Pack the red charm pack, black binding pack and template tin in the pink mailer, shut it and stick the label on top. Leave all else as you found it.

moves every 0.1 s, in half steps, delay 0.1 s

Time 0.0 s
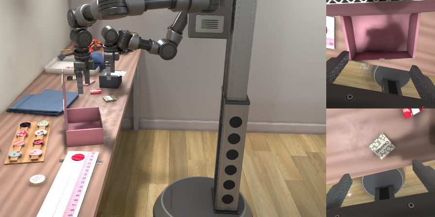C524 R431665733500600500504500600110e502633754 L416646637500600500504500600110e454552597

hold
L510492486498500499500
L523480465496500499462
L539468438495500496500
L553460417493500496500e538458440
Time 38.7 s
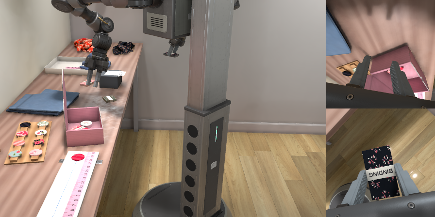C524 R513665839466591522555501584049e596581829 L415664691478591466584500446033e391561692

B460498521
L499500496500500500500 B454498521
R499498498 B449498519
B443497519
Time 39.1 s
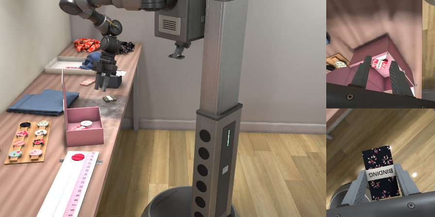C524 R522665826465592521552500585049e606581819 L429665674479592466586500449033e406561674

B439497520
B435497517
R502498499 B431497516
B429497516
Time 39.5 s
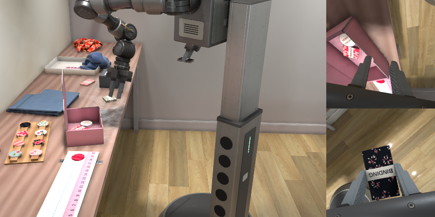C524 R536665807464591519548500588049e619581805 L451665651481592465588500453033e427561650

B427497514
B426497513
B427497512
B427497511
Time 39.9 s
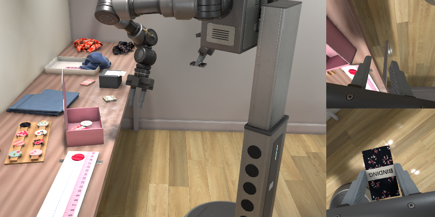C524 R554665787463591517543500590049e637581789 L476664626482592464590501457033e453561625

B428497510
B430498510
B433498509
B436498509
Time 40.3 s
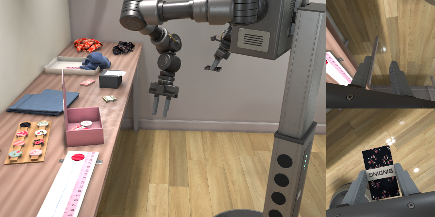C524 R573665769463591516540500592049e657581774 L502664605484592463592501461033e479561603

B442498509
B446499507
B450499505
L499500502 B456499505
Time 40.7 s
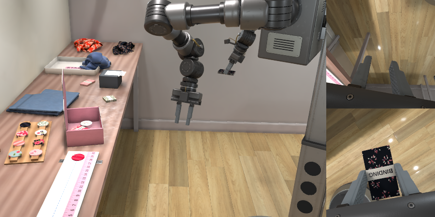C524 R589665755462591515537500593049e672581763 L523664589485592463593501464033e499561586

B463499504
B470499502
B477499499
B485500498
